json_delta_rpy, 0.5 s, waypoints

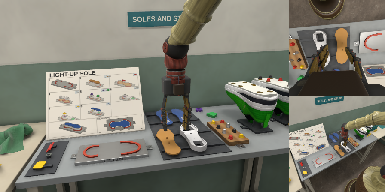R 530 -45 890, 0 -1 -100, 35 94 -1, 64. Base. Camera 4 331 1202, 86 -42 -30, -45 -89 -4

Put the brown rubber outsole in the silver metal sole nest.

{"arm": {"position": {"x": 17.5, "y": 21.1, "z": -52.1}, "rotation": {"roll": 0.6, "pitch": 0.0, "yaw": 2.2}}, "base": {"forward": 0.0, "left": -0.1, "turn_left": 0.0}}
